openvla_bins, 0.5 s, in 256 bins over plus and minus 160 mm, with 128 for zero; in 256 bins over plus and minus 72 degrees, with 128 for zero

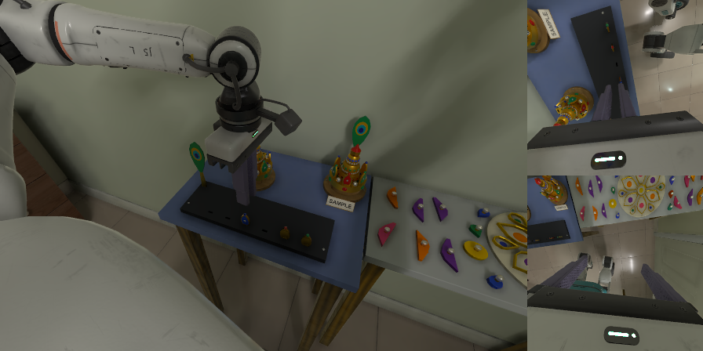R 345 7 102, 0 73 68, 78 42 -46, 128. L -34 37 481, 0 73 69, -46 61 -64, 16. Base. Head 38 43. Camera 437, 0 -73 -68

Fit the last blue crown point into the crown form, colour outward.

128 128 128 128 128 128 255 125 144 129 127 122 122 33 128 128 128 128 128
